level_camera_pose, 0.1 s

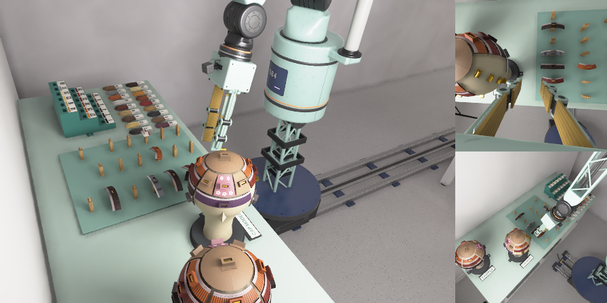R 2 568 840, -18 96 -21, -40 12 91, 52. Camera 788, 5 59 81, 100 -8 0
R501642460482596479460512591052

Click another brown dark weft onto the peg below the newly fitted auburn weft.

R492649462489598483458511590052
